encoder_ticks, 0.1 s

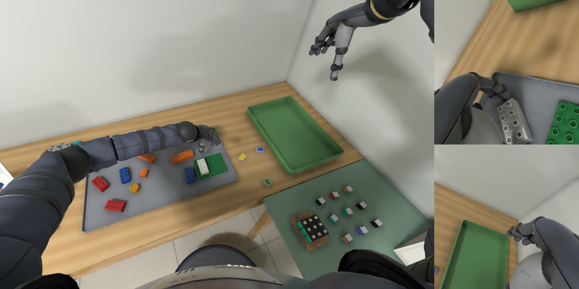R joints 78 57 -43 109 -112 100 -140, 533 -299 433, 0 0 -100, 100 0 0, 96, tips 15 -12 123, 21 106 124, 4 106 125, -13 107 122, -28 104 102. L joints 62 21 -91 79 36 -47 53, 596 15 28, 0 0 -100, -91 41 0, 68, tips 15 -6 124, 23 -89 125, 6 -88 125, -10 -40 66, -21 -39 60. Torso joints 714. Camera 124 -5 666, 59 -4 -81, -7 -100 0
2938,2699,1558,3291,774,3191,450,96,15,-12,123,21,106,124,4,106,125,-13,107,122,-28,104,102,2753,2285,1008,2941,2456,1512,2647,68,15,-6,124,23,-89,125,6,-88,125,-10,-40,66,-21,-39,60,714

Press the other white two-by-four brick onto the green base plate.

2938,2699,1558,3290,774,3191,449,96,15,-12,123,21,106,124,4,106,125,-13,107,122,-28,104,102,2750,2283,1008,2936,2453,1516,2647,60,15,-11,124,23,-84,125,6,-83,125,-10,-40,66,-21,-39,60,714
